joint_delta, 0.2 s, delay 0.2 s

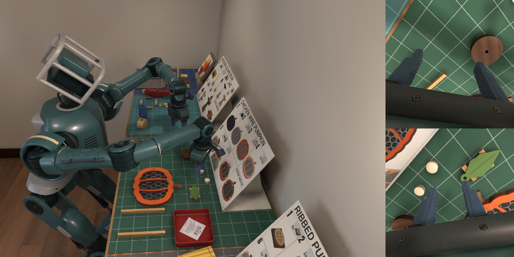R joints 105 4 -100 51 -73 93 -121, 570 -30 78, -1 0 -100, -23 -97 1, 38. L joints 120 48 -103 107 -69 93 -75, 424 204 107, 1 1 -100, 73 -68 0, 81. Torso joints 254. Base. Camera 683 -907 863, -14 82 -55, 98 19 4

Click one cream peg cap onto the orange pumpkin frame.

R476400497328490510432500 L500498500499500500501500
